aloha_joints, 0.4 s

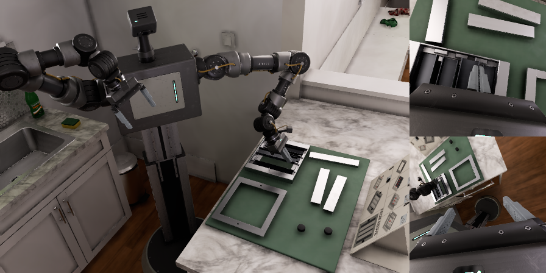R joints 137 32 -76 143 -61 30 13, 312 -83 511, 22 38 -90, 53 -82 -22, 110. L joints 23 86 -97 132 28 -68 -74, 276 523 70, 42 40 -81, 69 -73 0, 1. Torso joints 934. Base. Camera 1426 -120 1184, -79 18 -59, 29 95 -10
[0.410, 1.499, -1.698, 2.308, 0.493, -1.186, -1.290, 0.01, 2.399, 0.557, -1.332, 2.492, -1.058, 0.517, 0.226, 1.00, 0.934, 0.000, 0.000, 0.000]

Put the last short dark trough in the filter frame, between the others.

[0.401, 1.487, -1.701, 2.296, 0.520, -1.183, -1.311, 0.00, 2.399, 0.558, -1.332, 2.493, -1.058, 0.517, 0.226, 1.00, 0.934, 0.000, 0.000, 0.000]
